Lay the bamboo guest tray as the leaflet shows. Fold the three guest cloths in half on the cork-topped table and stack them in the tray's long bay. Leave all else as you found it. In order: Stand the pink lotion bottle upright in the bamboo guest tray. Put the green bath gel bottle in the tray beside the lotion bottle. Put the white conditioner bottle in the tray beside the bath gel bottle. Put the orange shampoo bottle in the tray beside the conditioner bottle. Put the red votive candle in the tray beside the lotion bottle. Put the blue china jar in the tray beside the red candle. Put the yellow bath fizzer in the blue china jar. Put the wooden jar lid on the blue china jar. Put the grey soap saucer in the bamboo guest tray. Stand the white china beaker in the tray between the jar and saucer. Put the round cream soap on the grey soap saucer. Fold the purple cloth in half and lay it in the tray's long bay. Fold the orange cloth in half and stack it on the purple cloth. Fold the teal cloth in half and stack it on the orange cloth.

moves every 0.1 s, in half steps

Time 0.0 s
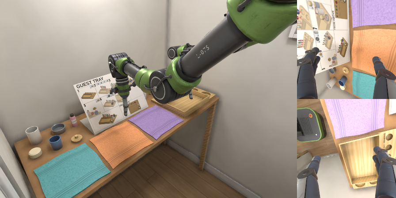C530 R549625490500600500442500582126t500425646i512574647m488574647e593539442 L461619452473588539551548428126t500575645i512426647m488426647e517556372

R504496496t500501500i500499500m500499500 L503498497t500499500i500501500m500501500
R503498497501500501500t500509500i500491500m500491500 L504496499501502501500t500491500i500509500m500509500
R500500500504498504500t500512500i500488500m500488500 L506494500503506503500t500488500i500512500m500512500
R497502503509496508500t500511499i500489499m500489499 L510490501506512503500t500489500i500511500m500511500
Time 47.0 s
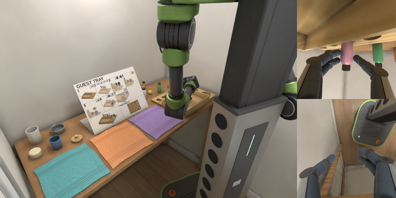C530 R637672492500600500426500432055t500463646i512536647m488536647e644594399 L549652562492554584400497492032t500526646i512478646m488476647e534621439

Lt500509500i500488500m500489500
hold
hold
Lt500502500
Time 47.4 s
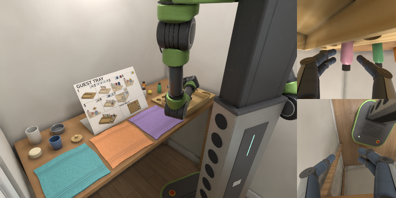C530 R637672492500600500426500432055t500463646i512536647m488536647e644594399 L549652562492554584400497492052t500535646i512466646m488466647e534621439

hold
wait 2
L501490498
L501478498
L499464497
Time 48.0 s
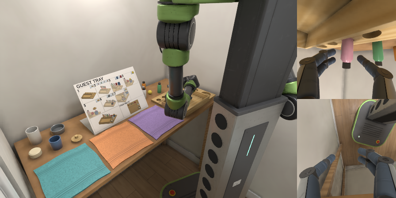C530 R637672492500600500426500432055t500463646i512536647m488536647e644594399 L549651562492554584400497492052t500535646i512466646m488466647e534621439

L499454497
L500444496
L499436494
L495428497494504501500
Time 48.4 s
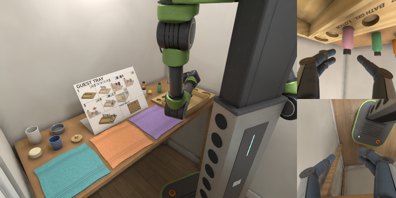C530 R637672492500600500426500432055t500463646i512536647m488536647e644594399 L549641561492554583400497492052t500535646i512466646m488466647e534621439

L487428502488508504500
L478444505478514505500
L470464510471518508500
L467480512469522509500
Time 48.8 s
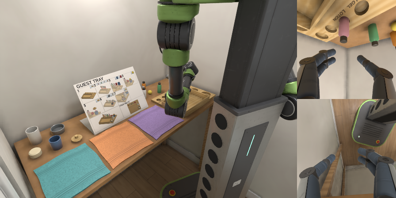C530 R637672492500600500426500432055t500463646i512536647m488536647e644594399 L546633562497564577400494501052t500535646i512466646m488466647e534621441

L466486514466524510500
L466490514466524510500
L467488515466524510500
L467490515466524510500
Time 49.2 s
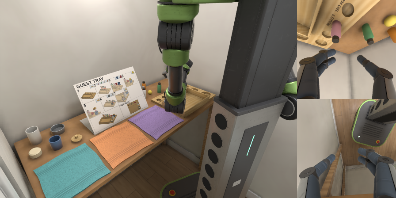C530 R637672492500600500426500432055t500463646i512536647m488536647e644594399 L540632565502578563402490516052t500535646i512466646m488466647e534619448

L467490515466524510500
L467490512464524509500
L467490512464524509500
L466490514466524510500
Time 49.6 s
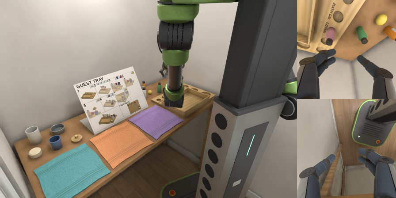C530 R637672492500600500426500432055t500463646i512536647m488536647e644594399 L535631567506589545406490531052t500535646i512466646m488466647e533616456

L467490515466524510500
L468490513465524511500
L468490513465524511500
L468490513466524510500
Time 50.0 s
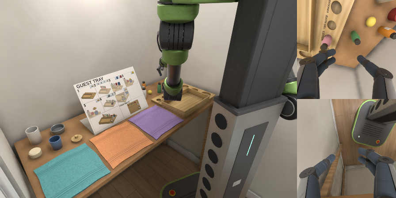C530 R637672492500600500426500432055t500463646i512536647m488536647e644594399 L530630569505596526412492546052t500535646i512466646m488466647e532612466

L467492515466524510500
L468492513467524508500
L468496513469522509500
L472510511474518508500
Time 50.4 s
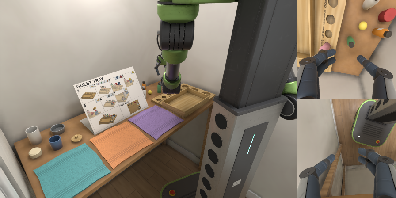C530 R637672492500600500426500432055t500463646i512536647m488536647e644594399 L525629571502600507419498558052t500535646i512466646m488466647e531606476

L473528509480512506500
L478538505489508503500
L483540504494504501500
L489536503
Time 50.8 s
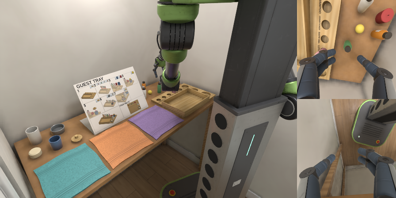C530 R637672492500600500426500432055t500463646i512536647m488536647e644594399 L521635572500600500422501562052t500535646i512466646m488466647e530604479

L492528502
L496518500
hold
hold
